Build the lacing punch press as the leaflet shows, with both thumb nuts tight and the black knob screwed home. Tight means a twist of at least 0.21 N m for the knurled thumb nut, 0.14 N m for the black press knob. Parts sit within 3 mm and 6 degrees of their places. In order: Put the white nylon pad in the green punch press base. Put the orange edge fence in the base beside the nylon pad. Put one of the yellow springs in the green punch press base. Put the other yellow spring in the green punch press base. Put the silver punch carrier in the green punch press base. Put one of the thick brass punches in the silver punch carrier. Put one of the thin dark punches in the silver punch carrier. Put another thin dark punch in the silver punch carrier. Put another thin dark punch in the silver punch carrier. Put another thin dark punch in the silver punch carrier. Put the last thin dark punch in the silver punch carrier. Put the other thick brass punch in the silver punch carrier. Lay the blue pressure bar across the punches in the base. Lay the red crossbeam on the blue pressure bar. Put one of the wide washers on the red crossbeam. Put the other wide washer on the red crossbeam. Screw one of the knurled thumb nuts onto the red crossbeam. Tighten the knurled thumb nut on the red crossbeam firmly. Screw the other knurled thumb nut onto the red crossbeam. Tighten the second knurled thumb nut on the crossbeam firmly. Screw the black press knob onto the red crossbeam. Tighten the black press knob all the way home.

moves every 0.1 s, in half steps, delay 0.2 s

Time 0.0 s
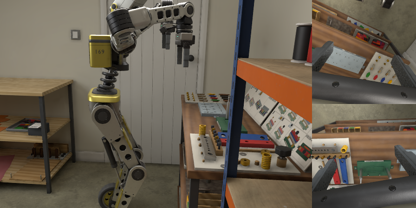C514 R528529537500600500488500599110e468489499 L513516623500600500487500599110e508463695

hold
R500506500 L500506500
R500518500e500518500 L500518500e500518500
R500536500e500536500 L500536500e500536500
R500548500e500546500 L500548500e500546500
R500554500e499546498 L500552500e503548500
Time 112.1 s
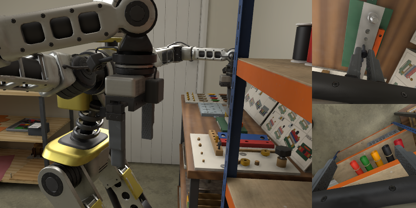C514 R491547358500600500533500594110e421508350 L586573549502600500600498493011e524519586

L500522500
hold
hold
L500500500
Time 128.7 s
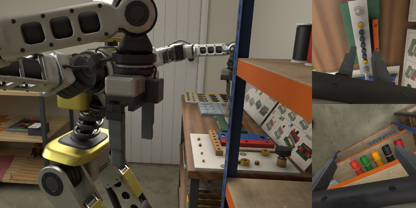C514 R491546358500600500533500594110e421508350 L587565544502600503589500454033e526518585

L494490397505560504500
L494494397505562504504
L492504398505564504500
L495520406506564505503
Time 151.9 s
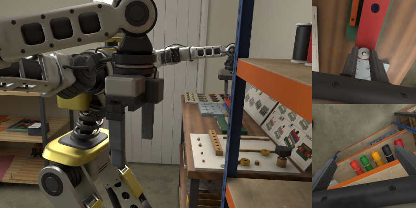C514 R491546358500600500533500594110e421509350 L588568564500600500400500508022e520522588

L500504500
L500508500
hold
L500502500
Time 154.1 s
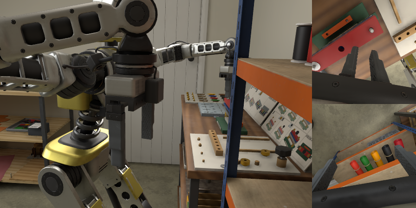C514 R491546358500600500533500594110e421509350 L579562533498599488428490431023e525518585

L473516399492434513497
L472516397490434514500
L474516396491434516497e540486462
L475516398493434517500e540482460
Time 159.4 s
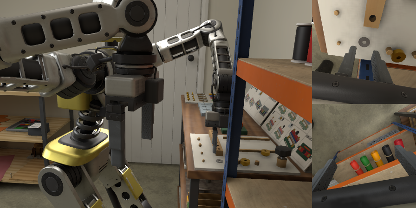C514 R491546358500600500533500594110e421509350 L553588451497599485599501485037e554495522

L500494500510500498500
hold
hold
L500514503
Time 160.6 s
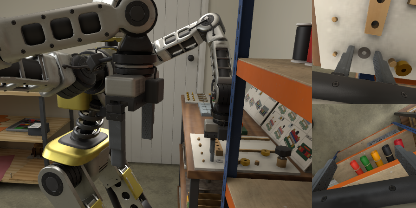C514 R491546358500600500533500594110e421509350 L552597452499600500599501486037e549491504

hold
L500502500500500500496
hold
L500502500500500500496
hold
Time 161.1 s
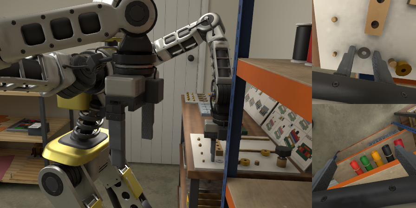C514 R491546358500600500533500594110e421509350 L552597452500600500599500486033e549491504

L500502500500500500496
hold
L500502500500500500496
hold
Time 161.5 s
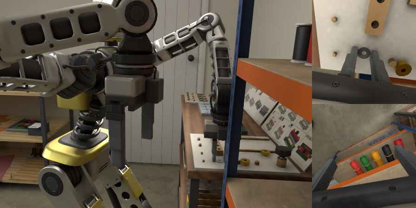C514 R491546358500600500533500594110e421509350 L552597452500600500599500486025e549491504

L500502500500500500496
hold
L500494500
L501478502
L506462515
L517456542
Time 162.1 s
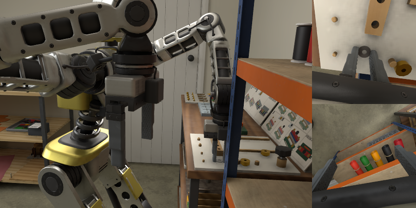C514 R491547358500600500533500594110e421509350 L552596452500600500599500486022e549491504

L529458565
L536460580
L538462588
L539462590e491494602
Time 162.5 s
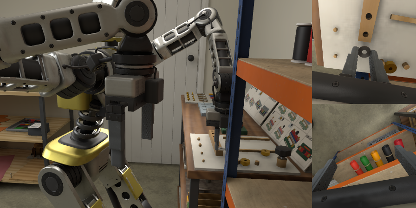C514 R491546358500600500533500594110e421509350 L556588460500600500599500486022e548485514

L538462588e494516614
L538462588e493538619
L538464588e488550618
L539464590e481556609
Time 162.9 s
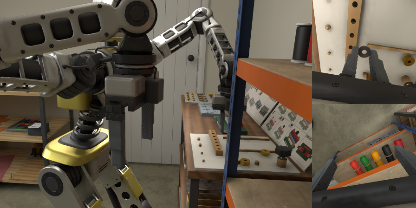C514 R491546358500600500533500594110e421509350 L564579479500600499599500486022e546485537

L540464589e476558595
Re498494501 L540462589e472560583
L540462589e471550567
L539462590e467532555
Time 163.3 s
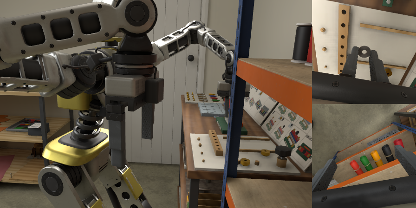C514 R491546358500600500533500594110e421509350 L572571498500600499599500486022e542496561

L537464584e473528541
L536464580e475526534
L529478565e482516523
L516498540
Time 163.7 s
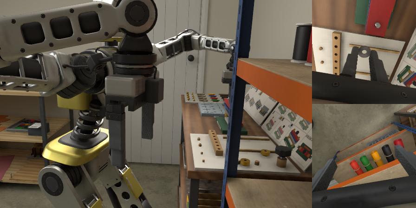C514 R491546358500600500533500594110e421508350 L581563517500600499599500486022e536505574

L507508517
L503506505
hold
hold
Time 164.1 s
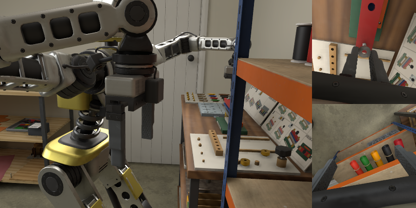C514 R491546358500600500533500594110e421508350 L585561527500600500599500486022e533508577

L500512497506498498500
L499524496510498498500
L499526496509500499500
L499522498
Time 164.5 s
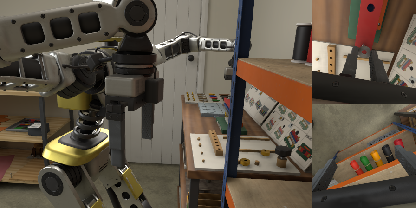C514 R491546358500600500533500594110e421508350 L585563527501600503599500487022e533508577

L500520500
L500516500
L500508500
hold
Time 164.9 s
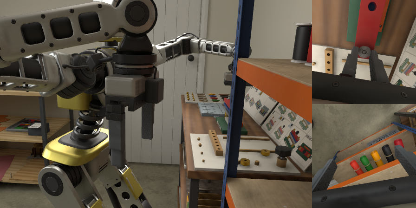C514 R491546358500600500533500594110e421508350 L585567526501600505599500486022e535508576

hold
L500506500
L500510500
hold
hold
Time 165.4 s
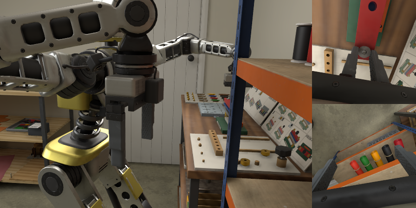C514 R491546358500600500533500594110e421508350 L585568526501600505599500486022e535509576

L500500500
hold
L500500500500500500512
hold
hold
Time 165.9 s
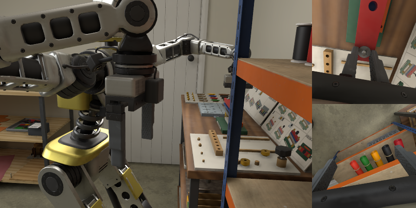C514 R491546358500600500533500594110e421508350 L585570526501600505599500486022e535509576

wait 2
L500496500
L500490500
L500484500
L500482497
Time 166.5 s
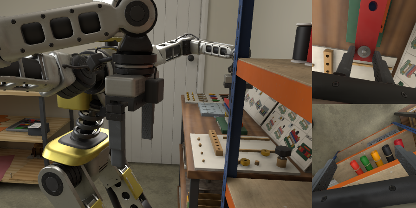C514 R491546358500600500533500594110e421508350 L585569526501600505599500486034e535509576

L501478492
L503480481500498500503
L508498455500496500500
L512518430498496501500
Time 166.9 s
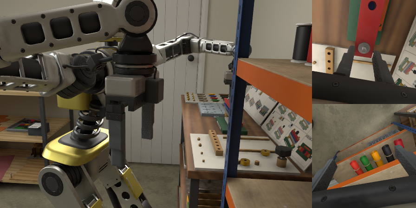C514 R491546358500600500533500594110e421508350 L585566526501600505599500486034e535508575

L516530415497494500500e545484439
L517532410497494500500e545484432
L515532406497494500500
L517534405497496500503
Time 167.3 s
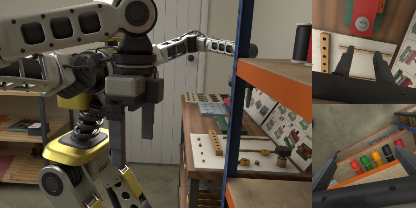C514 R491547358500600500533500594110e421508350 L587568512501600505599500490037e542505566

L518534407496496501500
L516532408496494501500
L515532406497494500500
L516532408497494500503
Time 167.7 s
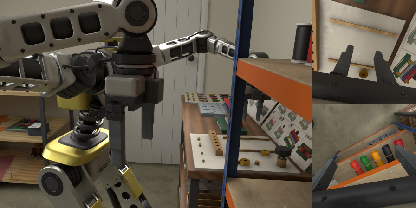C514 R491546358500600500533500594110e421508350 L591575492500600503600500494040e552505549

L517532413497494500500
L515530424497496500500
L509528447
L504524475499498498500
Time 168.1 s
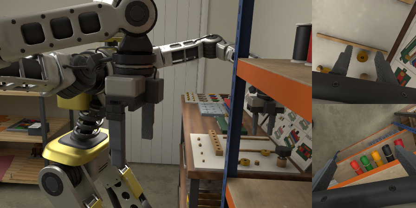C514 R491546358500600500533500594110e421508350 L594582473499600501600501498043e557509531

L501516492
hold
hold
hold
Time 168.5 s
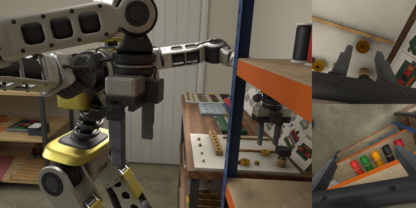C514 R491546358500600500533500594110e421508350 L595587465500600501600500500043e559513524

L498510501
L497522502497502500500
L497532502
L498532501500500500500
L499526498
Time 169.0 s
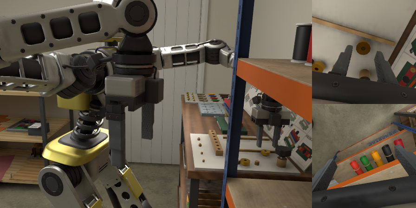C514 R491546358500600500533500594110e421508350 L595589465500600500600500499043e559514524

L499518498
L500510500
hold
hold
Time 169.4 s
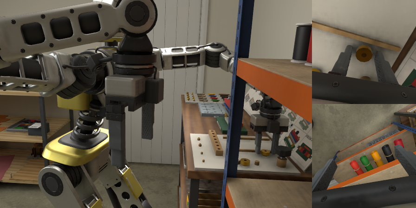C514 R491546358500600500533500594110e421508350 L595595465500600500600500499043e559516524

hold
L500498500500500500460
L500498500500500500460
L500500500500500500469
hold
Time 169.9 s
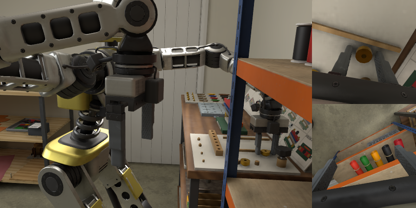C514 R491546358500600500533500594110e421508350 L595596465500600500600500499043e559517524

L500490500
L500474500
L499454513500494500500
L497442534500486500500
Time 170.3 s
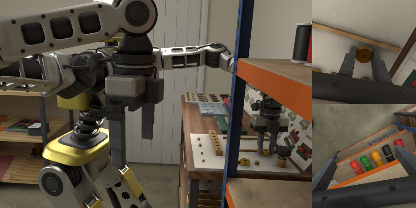C514 R491546358500600500533500594110e421508350 L595595465500600500600500499028e559516524

L495440559500480500500
L494450582501476502500e481462574
L493460595501476502500
L491462599500476500500
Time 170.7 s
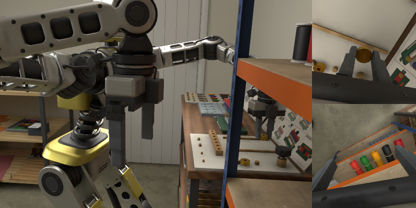C514 R491547358500600500533500594110e421508350 L594582474501600500599499510028e558510532

L491462599500476500500
L494462599501474502500
L492462601501474502500
L491462599501476502500
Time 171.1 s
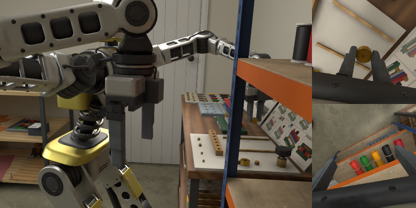C514 R491546358500600500533500594110e421508350 L592574496501600499596500528028e551505551

L491462599501476502500
L494462599501476502500
L494462599500476500500e451506556
L493462598500476500500
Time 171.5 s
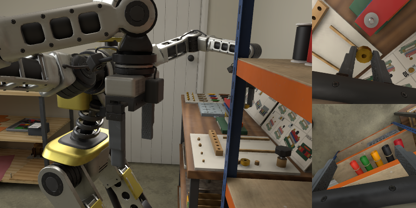C514 R491546358500600500533500594110e421508350 L591566517500600500589500546028e542505567

L493462598503476500500
L492462601503476500500
L494460599500474500500
L494460599500474500500
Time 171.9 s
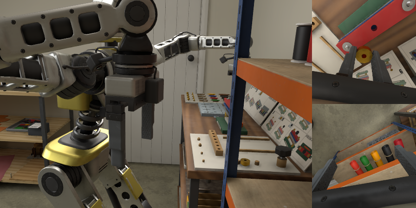C514 R491546358500600500533500594110e421509350 L589558538500600500579500561028e531507578

L494478592503474500500
L494508582503474500500
L497530558501478502500
L498538528500486500500
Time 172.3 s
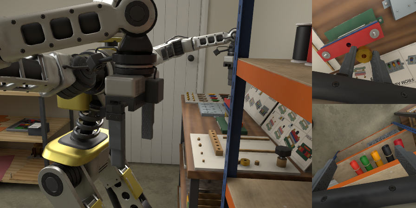C514 R491546358500600500533500594110e421509350 L588552559500600500566500575028e523513585

L500530507502494499500
hold
hold
hold
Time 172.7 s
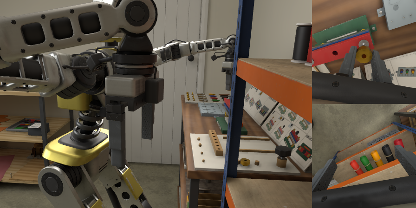C514 R491546358500600500533500594110e421509350 L587559564500600500559500581028e520517588

L502514499500502500500
L503526500500504500500
L501532502
L500530500
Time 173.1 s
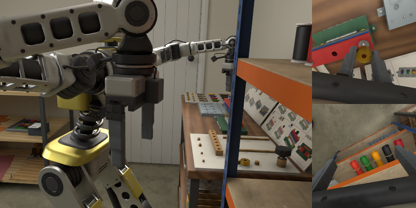C514 R491546358500600500533500594110e421509350 L588561564500600500560500580028e520517588

L499524498
L500518500
L500510500
hold
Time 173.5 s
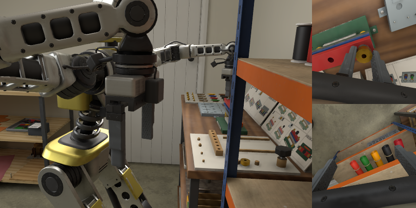C514 R491546358500600500533500594110e421509350 L588566564500600500561500580028e520519588

hold
L501504502500524500500
L501504502500554500500
L501504502500584500500
L501504502500608500500
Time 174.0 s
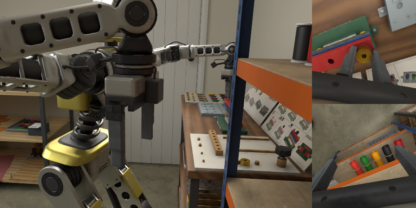C514 R491547358500600500533500594110e421509350 L588567564500600500566500575028e520519588

L501504502500620500500
L501504502500622500500
L501504502500622500500
L501504502500622500500e500494497
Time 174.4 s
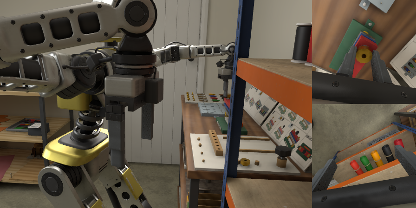C514 R491547358500600500533500594110e421509350 L588567564500600500599500512028e520520588

L501504502500622500500
L503504500502622499500
L501504502502622499500
L501504502500622500500
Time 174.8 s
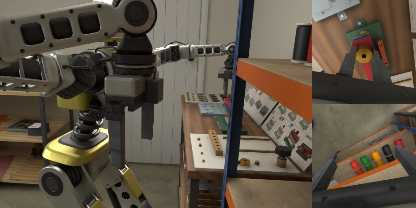C514 R491546358500600500533500594110e421509350 L588567564500600500572500430028e520519588

L501504502500622500500
L501504502500622500500
L501504502500622500500
L500504500502620499500
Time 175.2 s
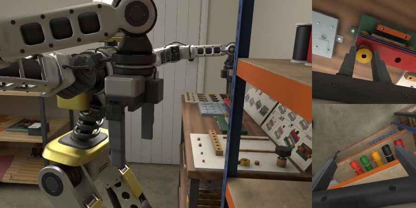C514 R491547358500600500533500594110e421509350 L588567564500600500490500400028e520520588

L500504500502620499500e497496500
L501504502500622500500
L501504502500622500500
L501504502500622500500
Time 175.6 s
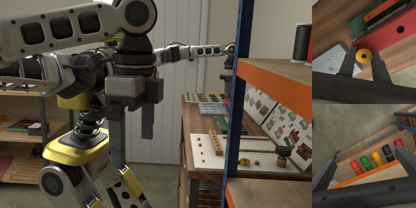C514 R491546358500600500533500594110e421508350 L588567564500600500417500445028e520520588

L501504502500622500500
L501504502502622499500
L501504502502622499500
L501504502500622500500
